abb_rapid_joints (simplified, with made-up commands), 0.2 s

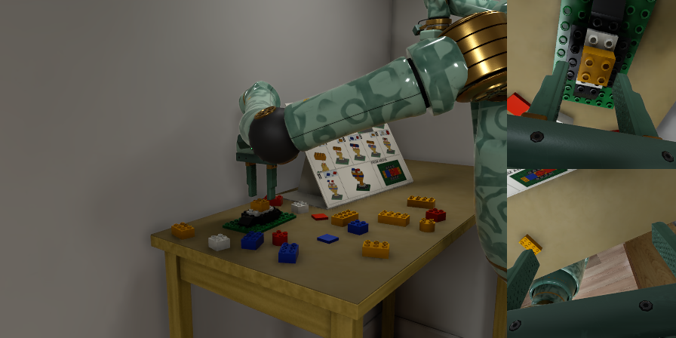R joints 123 49 -91 75 -134 141 152, 543 -361 1135, 0 0 -100, 0 -100 0, 110. L joints 71 37 -57 82 109 -125 6, 567 262 873, 0 -1 -100, 96 27 0, 43. Torso joints 276. Base. Camera -269 876 1134, 80 -57 -19, -58 -81 -2
T_ROB_R: MoveAbsJ [123.0,49.5,-91.0,75.2,-134.3,141.4,152.5], v10, fine, tool0;
T_ROB_R: g_MoveTo 110.0;
T_ROB_L: MoveAbsJ [71.2,37.0,-56.8,82.2,109.3,-125.0,6.0], v10, fine, tool0;
T_ROB_L: g_MoveTo 43.3;
Set_torso [275.7];
Set_base [0.0,0.0,0.0];

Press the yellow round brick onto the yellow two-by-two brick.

T_ROB_R: MoveAbsJ [123.0,49.5,-91.0,75.3,-134.3,141.4,152.5], v10, fine, tool0;
T_ROB_L: MoveAbsJ [72.4,38.4,-58.7,87.3,112.7,-126.5,11.9], v150, fine, tool0;
T_ROB_L: g_MoveTo 51.3;
Set_base [0.1,-0.1,0.0];
